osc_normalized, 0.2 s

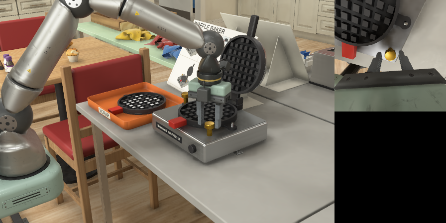R 510 -301 112, -1 0 -100, 43 -91 0, 42. Camera -157 -1135 607, 49 78 -40, 83 -55 -4

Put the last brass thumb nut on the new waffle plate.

[0.000, 0.001, -0.041, 0.000, 0.000, 0.000, 0.23]
